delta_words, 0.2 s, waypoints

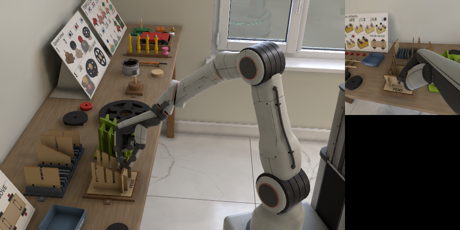R -146 940 1241, -15 80 -58, -97 -2 23, 0, tips 22 56 176, 23 76 178, 9 64 89, -14 61 80, -31 59 73. Base. Camera 1023, 1 52 86, 100 -1 0

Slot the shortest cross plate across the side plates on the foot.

R down 4 near 1 tipaway 0 open 1t505531487i506470486m500499500r500500500l501500501 B500500500
